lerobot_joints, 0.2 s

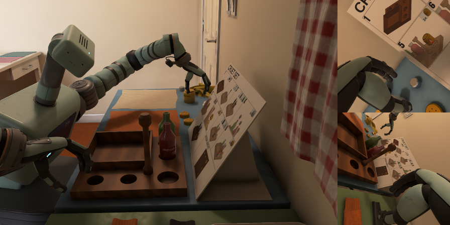R joints 137 142 -80 126 159 -75 -21, 417 -355 172, 38 14 -91, 52 79 34, 40, tips 13 13 104, 18 66 105, 4 65 105. L joints 117 90 -61 107 115 -102 78, 609 289 144, -1 3 -100, -100 -2 1, 50, tips 13 -8 105, 18 -71 105, 4 -71 105. Torso joints 45. Base. Camera 671 -783 482, -15 92 -37, 99 15 -2
{"right_j1.pos": 136.9, "right_j2.pos": 142.2, "right_j3.pos": -80.1, "right_j4.pos": 126.2, "right_j5.pos": 159.5, "right_j6.pos": -74.7, "right_j7.pos": -21.0, "right_grip.pos": 50, "right_thumb_x.pos": 12.7, "right_thumb_y.pos": 13.1, "right_thumb_z.pos": 104.3, "right_index_x.pos": 17.6, "right_index_y.pos": 65.9, "right_index_z.pos": 105.1, "right_middle_x.pos": 3.6, "right_middle_y.pos": 65.4, "right_middle_z.pos": 105.3, "left_j1.pos": 116.7, "left_j2.pos": 89.7, "left_j3.pos": -60.5, "left_j4.pos": 106.6, "left_j5.pos": 115.5, "left_j6.pos": -102.0, "left_j7.pos": 78.1, "left_grip.pos": 62, "left_thumb_x.pos": 12.6, "left_thumb_y.pos": -8.0, "left_thumb_z.pos": 104.9, "left_index_x.pos": 18.0, "left_index_y.pos": -70.6, "left_index_z.pos": 105.1, "left_middle_x.pos": 3.5, "left_middle_y.pos": -70.7, "left_middle_z.pos": 105.2, "t1.pos": 44.8, "forward.pos": 0.0, "left.pos": 0.0, "turn_left.pos": 0.0}

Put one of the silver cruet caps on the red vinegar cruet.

{"right_j1.pos": 136.9, "right_j2.pos": 142.2, "right_j3.pos": -80.1, "right_j4.pos": 126.2, "right_j5.pos": 159.5, "right_j6.pos": -74.7, "right_j7.pos": -21.0, "right_grip.pos": 49, "right_thumb_x.pos": 12.9, "right_thumb_y.pos": 13.3, "right_thumb_z.pos": 104.1, "right_index_x.pos": 17.5, "right_index_y.pos": 65.9, "right_index_z.pos": 105.1, "right_middle_x.pos": 3.6, "right_middle_y.pos": 65.5, "right_middle_z.pos": 105.2, "left_j1.pos": 111.8, "left_j2.pos": 88.1, "left_j3.pos": -60.7, "left_j4.pos": 103.2, "left_j5.pos": 109.5, "left_j6.pos": -95.8, "left_j7.pos": 74.7, "left_grip.pos": 63, "left_thumb_x.pos": 12.6, "left_thumb_y.pos": -7.7, "left_thumb_z.pos": 104.8, "left_index_x.pos": 18.0, "left_index_y.pos": -70.7, "left_index_z.pos": 105.1, "left_middle_x.pos": 3.6, "left_middle_y.pos": -70.9, "left_middle_z.pos": 105.2, "t1.pos": 44.8, "forward.pos": 0.0, "left.pos": 0.0, "turn_left.pos": 0.0}
